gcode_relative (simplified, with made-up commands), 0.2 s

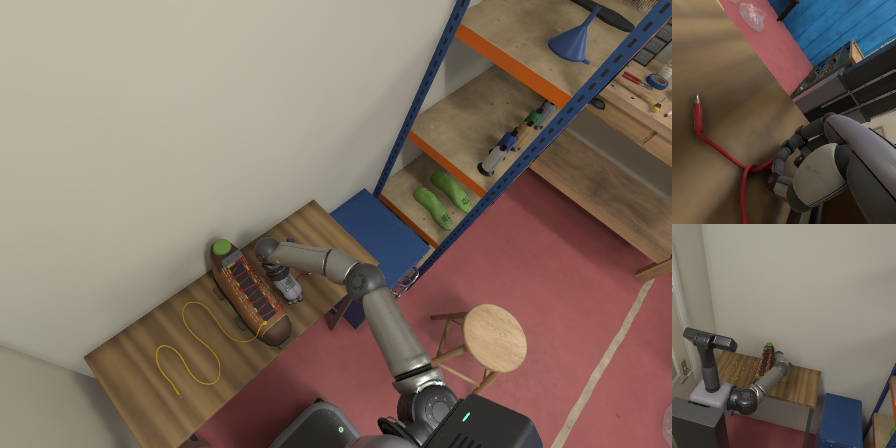R 490 -197 2, 0 0 -100, -100 -2 0, 0, tips 15 33 91, 16 43 92, 6 37 57, -8 34 51. Base. Camera 251 88 1043, 27 -46 -84, -68 -71 17

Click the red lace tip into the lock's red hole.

M100 (thumb) -0.8 -2.7 1.6
M100 (index) -0.5 3.9 1.2
M100 (middle) 0.0 0.0 2.5
M100 (ring) 0.0 0.0 0.9
